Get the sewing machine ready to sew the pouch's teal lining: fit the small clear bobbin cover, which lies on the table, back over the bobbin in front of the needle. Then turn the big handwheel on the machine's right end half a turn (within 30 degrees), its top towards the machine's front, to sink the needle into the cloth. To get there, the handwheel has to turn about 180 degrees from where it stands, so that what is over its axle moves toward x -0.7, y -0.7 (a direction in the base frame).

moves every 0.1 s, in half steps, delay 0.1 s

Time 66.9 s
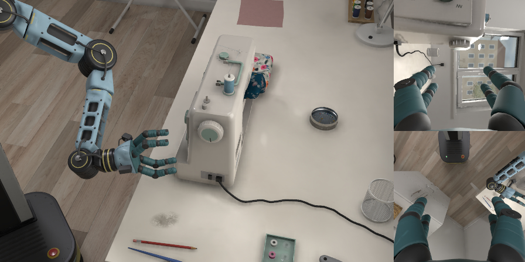C544 R374637423500600500586500552112t519434631i519566631m481566631r481434631e299601422 L475714451599486504486401503085t518550631i519449631m481450631r481550631e423687517

hold
hold
hold
hold
hold
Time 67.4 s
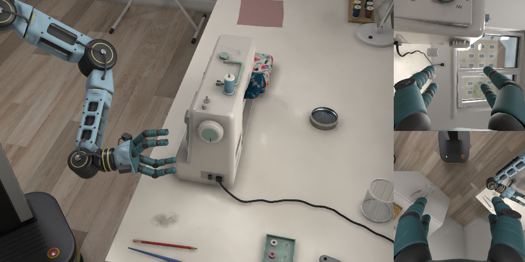C544 R374637423500600500586500552112t519434631i519566631m481566631r481434631e299601422 L475714451599486504486401503085t518550631i519449631m481450631r481550631e423687517

hold
hold
hold
hold
hold
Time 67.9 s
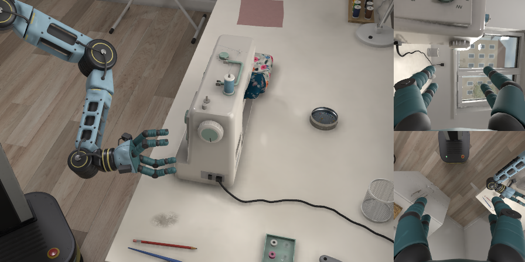C544 R374637424500600500586500552112t519434631i519566631m481566631r481434631e299601422 L475714451599486504486401503085t518550631i519449631m481450631r481550631e423687517

done
